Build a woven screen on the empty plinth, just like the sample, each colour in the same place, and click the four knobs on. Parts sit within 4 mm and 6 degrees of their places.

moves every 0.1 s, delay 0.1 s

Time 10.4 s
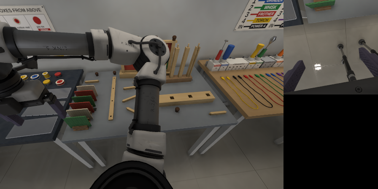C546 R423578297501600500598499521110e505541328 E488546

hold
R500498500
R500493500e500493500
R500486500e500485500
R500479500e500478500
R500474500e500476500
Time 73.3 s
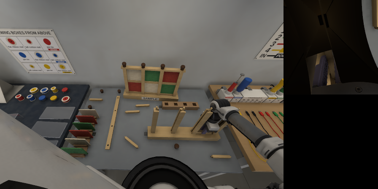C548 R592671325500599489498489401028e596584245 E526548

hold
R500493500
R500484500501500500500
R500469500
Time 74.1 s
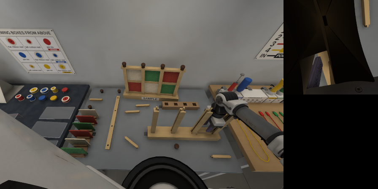C548 R592651325500600491498491400036e596572241 E526548

R500439500501500500500
R501440500501500501500
R501440500501500501500
R500440500502500500500
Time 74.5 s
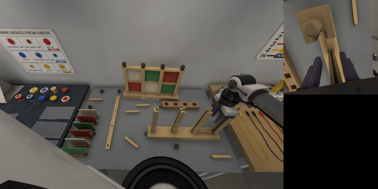C548 R592627325500600493498493400036e595559239 E526548

R500441501
R497448502501500500500
R493460505
R483477511
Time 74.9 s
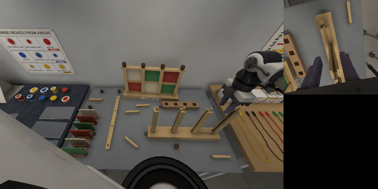C548 R591605326500600495498495400036e592550238 E526548

R470493519
R459506525500499500500
R453512529501498500500
R451514531
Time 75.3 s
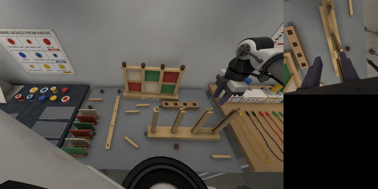C548 R579602333500600495499495400036e592548248 E526548

R449515531501499501500
R449516531501499501500
R450518531
R451521531501499500500
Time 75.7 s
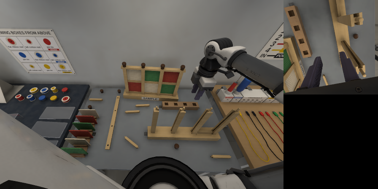C548 R559608346500600496500496400036e590550265 E526548

R452523530502499500500
R453525529
R454527528501499500500
R455529528501499500500
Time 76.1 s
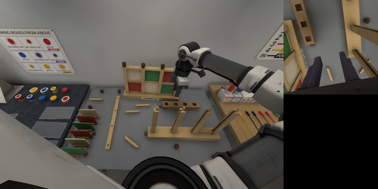C548 R540618358500600497501497400036e585553283 E526548

R455532527
R456533526501499500500
R457534526
R458535526501499501500
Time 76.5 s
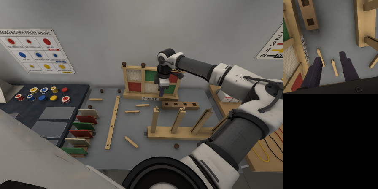C548 R522631368501600498503498400036e576560301 E526548

R459536526502499501500
R462538524
R466541520501499500500
R474545516
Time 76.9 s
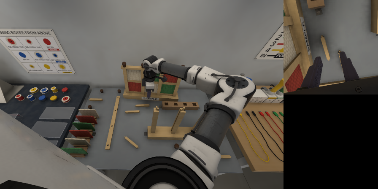C548 R506645378500600499504499400036e565570314 E526548

R482548511501499500500
R489543507
R495534503
R499521501
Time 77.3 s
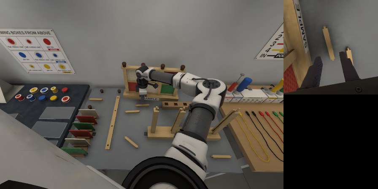C548 R500663382500600499505499400036e558579319 E526548

R500510500
hold
hold
R499508500
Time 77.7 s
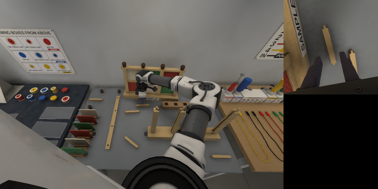C548 R499667383500600500505500400036e558581319 E526548

R499517501
R498527501
R499529501
R499525500
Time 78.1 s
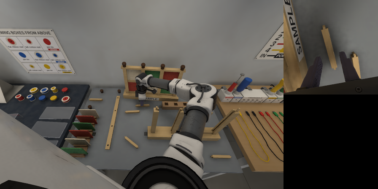C548 R499676383500600500505500400036e556586320 E526548

R500518500
R500510500
hold
hold
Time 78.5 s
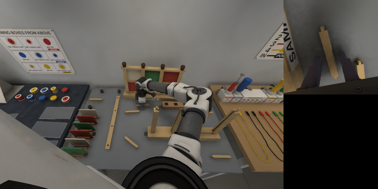C548 R499681383500600500505500400036e555589321 E526548

hold
hold
R500499500500500500464
hold
R500500500
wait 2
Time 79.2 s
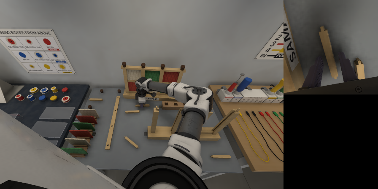C548 R499681383500600500505500400017e555588321 E526548

hold
R500499500
R500492500
R502484498
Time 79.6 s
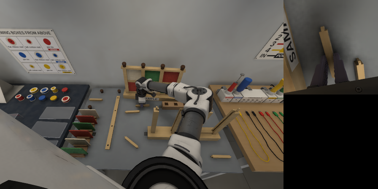C548 R499680383500600500505500400013e556588320 E526548

R508476494
R514472488
R520465482500501500500
R524459478
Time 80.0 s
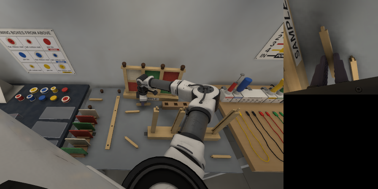C548 R503671380500600500505500400013e563580316 E526548

R526454476
R526454476499501500500
R526454476
R527455476
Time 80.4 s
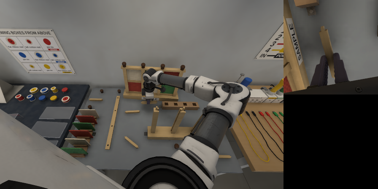C548 R513653370500600500503500400013e574568305 E526548

R527455475500501500500
R528455475
R529456474
R530458474499501500500
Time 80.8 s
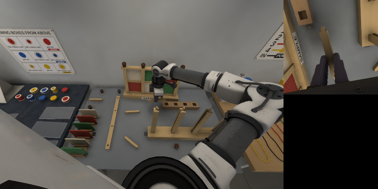C548 R524635360500600501502501400013e582557290 E526548

R531460472e516482458
R532461471499501500500
R533462470500501500500
R534463470500502500500
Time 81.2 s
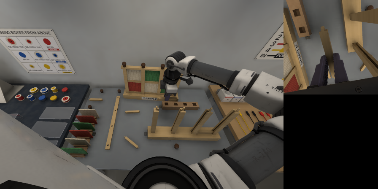C548 R536619349500600500501500400013e588550272 E526548

R534466469
R535467468499501500500e511505455
R535468468499501500500e510510457
R534471470
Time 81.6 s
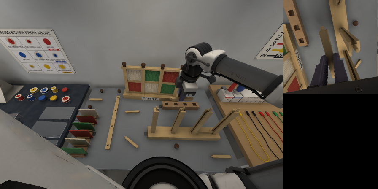C548 R549605336500600501499501400013e592550253 E526548

R529481475499501500500
R522492480
R513506488
R507513494
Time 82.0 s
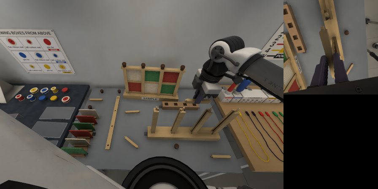C548 R560599327500600500498500400013e592551242 E526548

R502512498
hold
hold
hold
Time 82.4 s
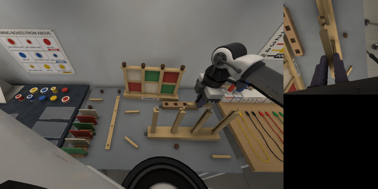C548 R561603326500600500498500400013e593552241 E526548

R500509501500501500500
R501518501500501501500
R500523501
R500521500
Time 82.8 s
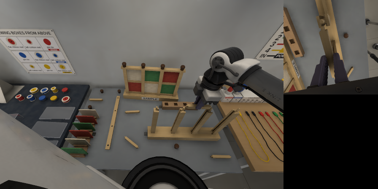C548 R561608326499600499497499400013e594555241 E526548

R499518500499500500500
R500517500498500500500
R500523500495500500500
R500531500492500500500
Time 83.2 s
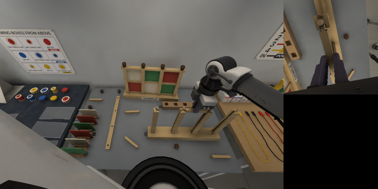C548 R561616326499600496497496400013e594558243 E526548

R500538500492500500500
R500542500
R500545499
R500547499500500500500
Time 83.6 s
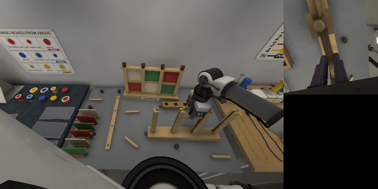C548 R561633326499599489497489401013e596564248 E526548

R500548500
R500548500
R499548500
R499548499
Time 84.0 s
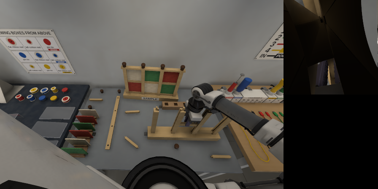C548 R561652326499599489497489401013e596574250 E526548

R500545500
R500541500
R500531500
R500521500
